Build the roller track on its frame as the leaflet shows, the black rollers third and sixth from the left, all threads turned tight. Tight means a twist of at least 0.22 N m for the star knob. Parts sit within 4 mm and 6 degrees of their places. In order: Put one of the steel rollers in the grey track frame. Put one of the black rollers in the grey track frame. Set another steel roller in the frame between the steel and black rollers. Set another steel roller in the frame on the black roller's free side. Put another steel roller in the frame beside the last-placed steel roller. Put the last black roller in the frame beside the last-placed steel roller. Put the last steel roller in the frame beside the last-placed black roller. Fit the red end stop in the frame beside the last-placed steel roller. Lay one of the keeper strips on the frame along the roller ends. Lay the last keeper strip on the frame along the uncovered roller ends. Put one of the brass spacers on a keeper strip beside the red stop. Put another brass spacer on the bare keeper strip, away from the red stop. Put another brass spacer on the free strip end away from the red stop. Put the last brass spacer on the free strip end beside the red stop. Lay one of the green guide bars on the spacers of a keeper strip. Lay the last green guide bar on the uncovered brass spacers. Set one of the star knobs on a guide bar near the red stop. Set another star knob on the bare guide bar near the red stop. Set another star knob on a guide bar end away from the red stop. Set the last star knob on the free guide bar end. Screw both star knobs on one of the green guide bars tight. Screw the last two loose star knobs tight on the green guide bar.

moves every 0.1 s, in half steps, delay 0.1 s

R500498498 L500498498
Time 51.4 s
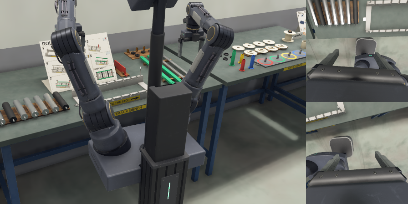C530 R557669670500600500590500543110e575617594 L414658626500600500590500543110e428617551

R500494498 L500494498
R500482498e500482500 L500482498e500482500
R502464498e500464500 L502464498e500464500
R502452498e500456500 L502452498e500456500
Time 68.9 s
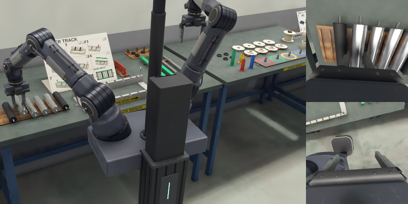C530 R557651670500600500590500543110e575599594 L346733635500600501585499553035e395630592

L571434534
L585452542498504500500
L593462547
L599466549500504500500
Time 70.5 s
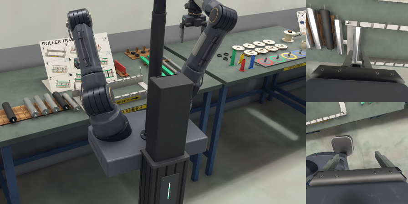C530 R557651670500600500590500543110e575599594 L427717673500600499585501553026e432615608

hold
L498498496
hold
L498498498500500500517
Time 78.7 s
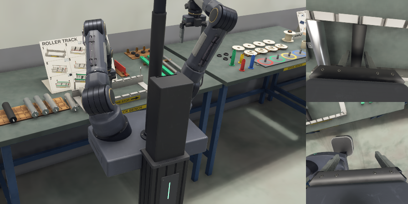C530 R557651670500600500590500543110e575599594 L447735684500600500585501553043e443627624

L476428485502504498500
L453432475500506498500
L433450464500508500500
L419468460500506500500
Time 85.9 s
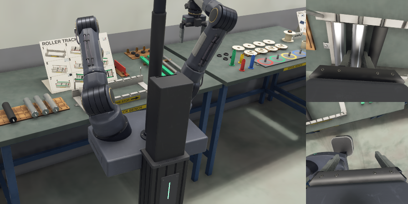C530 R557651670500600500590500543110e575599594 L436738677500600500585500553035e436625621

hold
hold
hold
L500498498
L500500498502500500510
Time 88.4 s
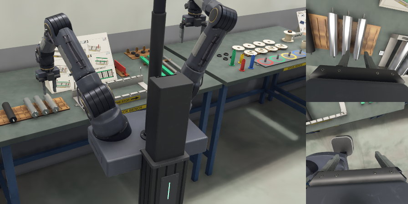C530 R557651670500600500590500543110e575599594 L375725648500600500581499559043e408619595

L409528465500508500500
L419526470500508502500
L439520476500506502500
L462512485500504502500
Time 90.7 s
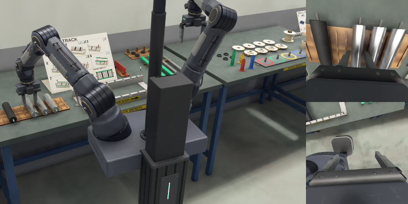C530 R557651670500600500590500543110e575599594 L356741641500600500584500553043e396632597

L500516500
hold
hold
L502498498500500500483
L502498498
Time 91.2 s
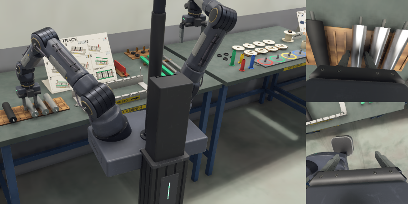C530 R557651670500600500590500543110e575599594 L356744641500600500584500554043e396633598

hold
hold
hold
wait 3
L500470498
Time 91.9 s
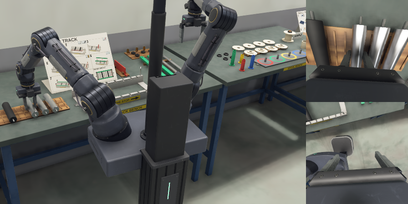C530 R557651670500600500590500543110e575599594 L356744641500600500584500554035e396633598

L504440500
L524418511
L547416521500502500500
L567428532
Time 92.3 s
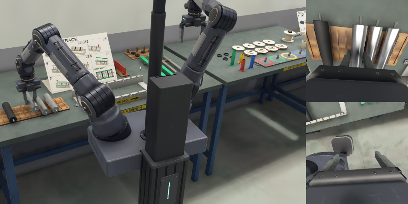C530 R557651670500600500590500543110e575599594 L358733642500600500585500553035e399627595

L585444540
L593458545500502500500
L597464547
L595470545
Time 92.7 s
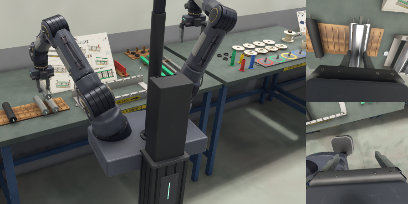C530 R557651670500600500590500543110e575599594 L378720652499600500585501552035e412617596

L597474547
L599476547
L597480545
L601484547
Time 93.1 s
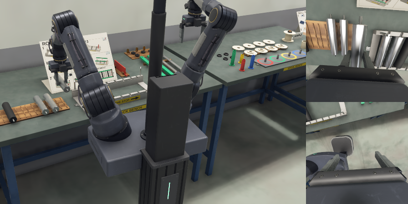C530 R557651670500600500590500543110e575599594 L399715663499600500585501552035e421614600

L597490547500498498500
L601494547500496498500
L599498547
L597504545502498500500
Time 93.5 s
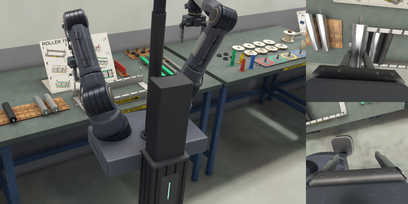C530 R557651670500600500590500543110e575599594 L421713673500600500584500554035e431615608

L599510545
L599518545
L599524545
L593536543
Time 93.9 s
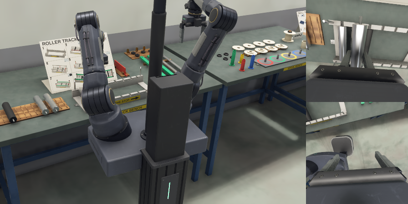C530 R557651670500600500590500543110e575599594 L442717684500600500584500554035e442620617

L583544538500502500500
L557548526
L532544513
L512526504
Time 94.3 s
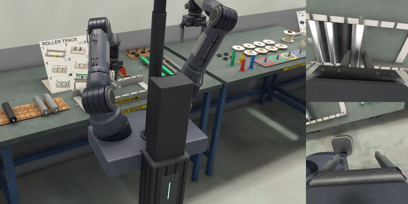C530 R558651670500600500590500543110e575599594 L458727691500600499584501554035e449628625

hold
L498498498
hold
hold
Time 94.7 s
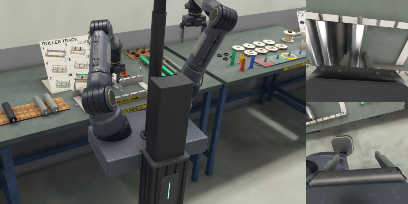C530 R557651670500600500590500543110e575599594 L459729692500600500584500554035e450629626

hold
L498496496
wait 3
L498516498
L496534498
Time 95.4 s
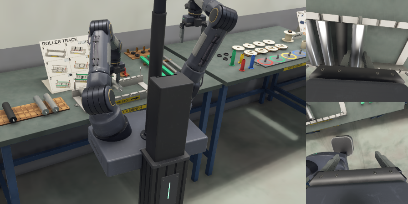C530 R557651670500600500590500543110e575599594 L459729692500600500584500554035e450629626

L496534496
L498522498
L500520496
L500520496
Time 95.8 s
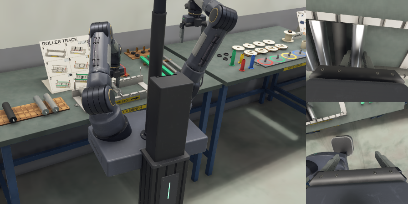C530 R557651670500600500590500543110e575599594 L458736692500600500584500553035e450632628

L500510498
L498502498
hold
hold
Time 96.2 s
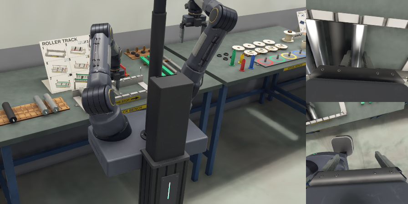C530 R558651670500600500590500543110e575599594 L458739692500600500585500553035e450634629

L500498496500500500510
L500498496500500500508
hold
hold
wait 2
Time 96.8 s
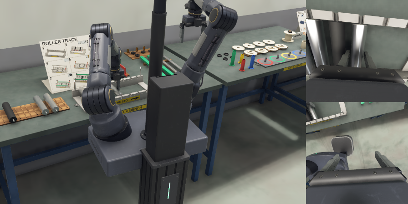C530 R557651670500600500590500543110e575599594 L458739692500600500585500553043e450634629

L498494498
L498472498
L496448498
L480432491502504500500
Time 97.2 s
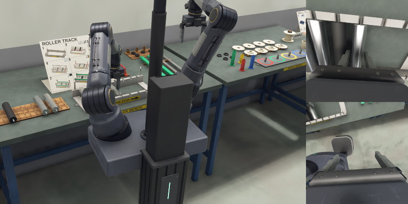C530 R557651670500600500590500543110e575599594 L458734692500600500585500553043e449631627

L458430483500506500500
L433442474500508500500
L415458468500510500500
L405472463500510500500
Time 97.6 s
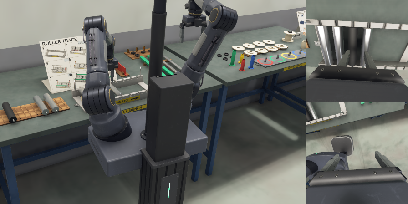C530 R557651670500600500590500543110e575599594 L445721687500600500588500548043e441622619

L403484459500508500500
L401494457
L401500455500502500500
L405506455500500500500
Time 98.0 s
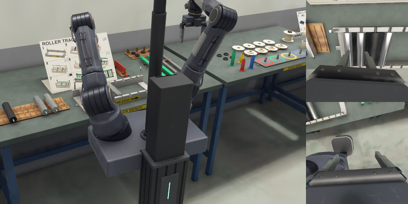C530 R557651670500600500590500543110e575599594 L426719679500600501589500545043e432619613

L407512453500498500500
L407516451500496500500
L409516451500496500500
L409518451500494500500
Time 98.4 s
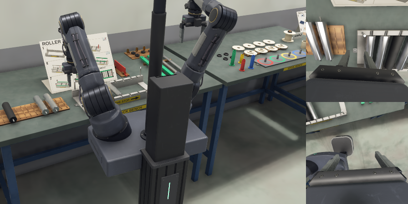C530 R557651670500600500590500543110e575599594 L403723668500600501589499546043e420619606

L407518449500494500500
L411518449500496502500
L411520449500494502500
L411520447500494500500
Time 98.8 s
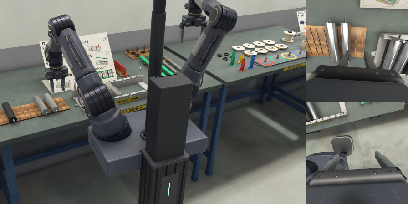C530 R557651670500600500590500543110e575599594 L383727657500600501587500550043e410621601

L415520450500496500500
L431516458500496500500
L451512469
L474506483
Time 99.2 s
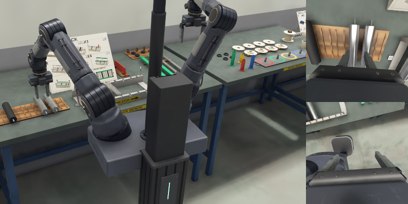C530 R557651670500600500590500543110e575599594 L368731648501600501585499552043e403624597

hold
hold
hold
hold
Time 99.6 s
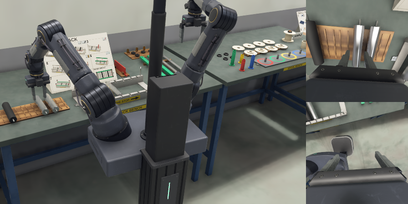C530 R557651670500600500590500543110e575599594 L367732648500600500585499553043e403625597

L502498500
L504498500
hold
hold
L500498498500498500500
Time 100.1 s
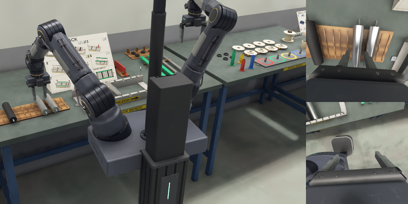C530 R557651670500600500590500543110e575599594 L367731648500600500585499553043e403625597

hold
L502508500
L502526500
L500538498
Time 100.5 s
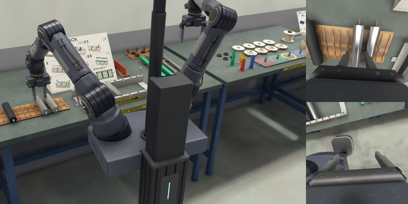C530 R557651670500600500590500543110e575599594 L367733648500600500585499553043e403625598

L500538498
L500532498
L500530498
L500522498
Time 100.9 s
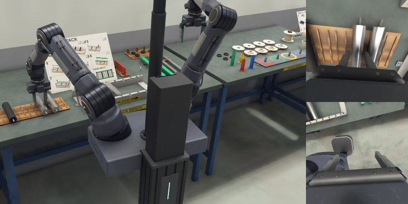C530 R557651670500600500590500543110e575599594 L367742648501600500585499553043e400630601

L502510500
hold
hold
L500498498500500500483
hold
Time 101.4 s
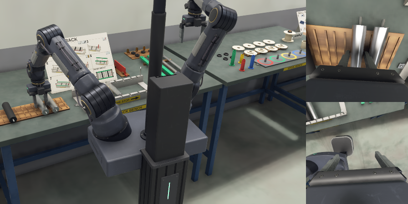C530 R557651670500600500590500543110e575599594 L367744648500600500585499553043e400631601

hold
L502498498
hold
hold
hold
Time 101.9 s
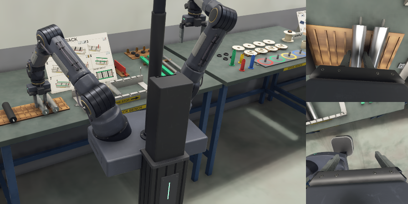C530 R557651670500600500590500543110e575599594 L367744648500600500585500553035e400631601

hold
L500470498
L504438500
L524418509
L545416519500498500500
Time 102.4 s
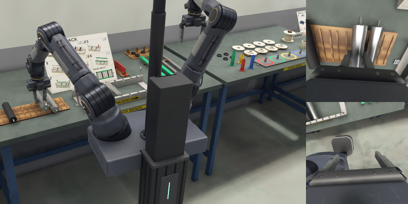C530 R557651670500600500590500543110e575599594 L369733649500600500585499553035e404625598

L567426532500496502500
L583438538500494500500
L593450541500494500500
L595460541500496500500
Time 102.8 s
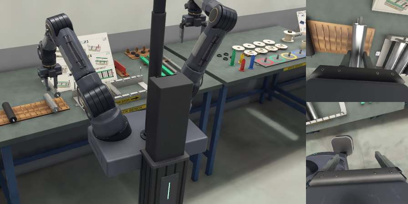C530 R557651670500600500590500543110e575599594 L383720656500600501583500556035e411618598

L597468545
L597474545500498498500
L597482547
L601488547
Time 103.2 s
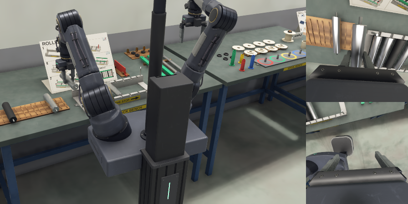C530 R557651670500600500590500543110e575599594 L407714668500600500582500558035e424614602

L599492547
L599496547
L599500547500502500500
L601504547
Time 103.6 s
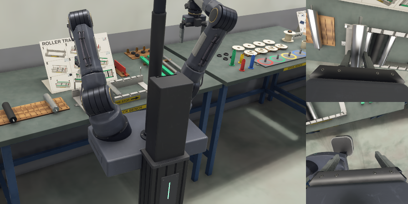C530 R557651670500600500590500543110e575599594 L429713678500600500582500558035e434616610

L599508547500502500500
L599510547502504500500
L597516547502504500500
L597522547500504500500
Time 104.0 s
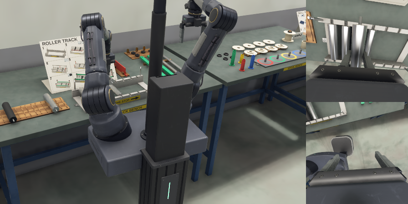C530 R557651670500600500590500543110e575599594 L451716689500600500583500556035e445622620

L591532545500504500500
L585540540502504498500
L557546528
L532544515502502500500
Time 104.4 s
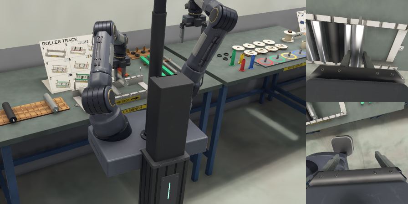C530 R558651670500600500590500543110e575599594 L468724698500600500584500554035e454630627

L510526504
hold
hold
hold
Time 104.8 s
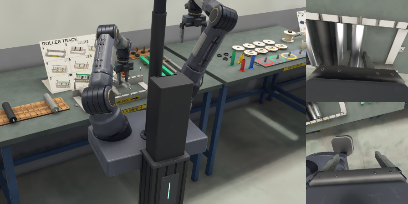C530 R557651670500600500590500543110e575599594 L470729699500600500585500553035e457635630

hold
hold
hold
L496496496
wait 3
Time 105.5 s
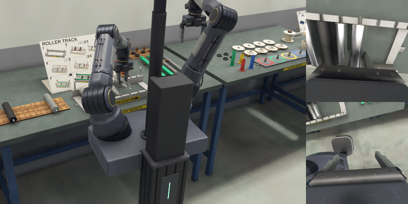C530 R557651670500600500590500543110e575599594 L470729699500600500585500553035e457635630

L500518498
L500534498
L498534498
L498524498
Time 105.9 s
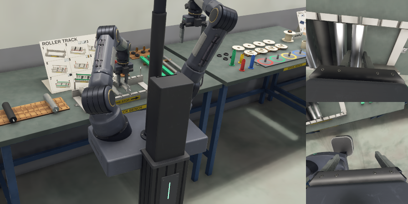C530 R558651670500600500590500543110e575599594 L470734699500600500585500553035e457638631

L500520496
L500518496
L498512498
L498502498
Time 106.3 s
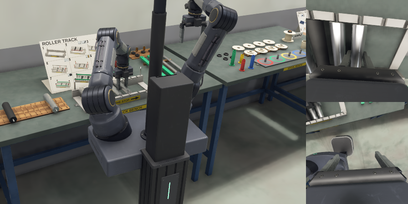C530 R558651670500600500590500543110e575599594 L470739699500600500585500553035e457640633

hold
hold
L500498498500500500510
L500498498500500500508
hold
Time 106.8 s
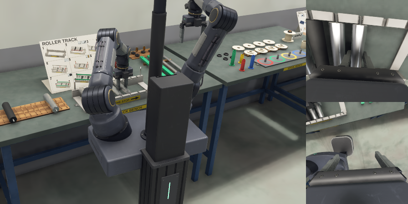C530 R557651670500600500590500543110e575599594 L470739699500600500585500553035e457640633

hold
L500494498
L498472498
L496444496
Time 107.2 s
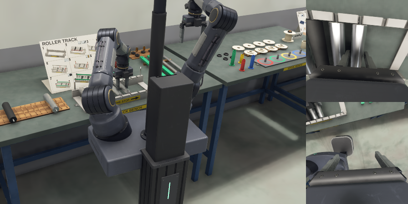C530 R557651670500600500590500543110e575599594 L470737699500600500585500553043e457639632

L480426485
L459424473
L433442460e449446463
L413464447500502500500
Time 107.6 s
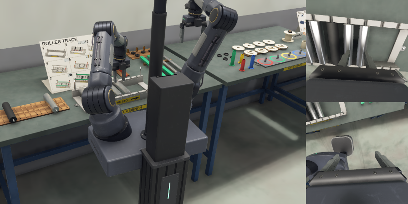C530 R558651670500600500590500543110e575599594 L464723696500600501585500553043e454631627

L406482443
L406494441498502500500
L406500443
L404500443
